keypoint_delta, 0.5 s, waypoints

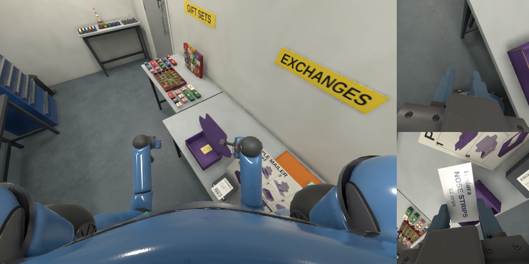R 197 621 303, 6 91 41, -9 41 -91, 50. L -263 745 390, 1 91 41, 100 0 -2, 30. Base. Camera 927, 0 84 55, 100 0 0

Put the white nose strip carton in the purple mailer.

R388576521449522466499501474 L500500500500501500500501500 B500500500
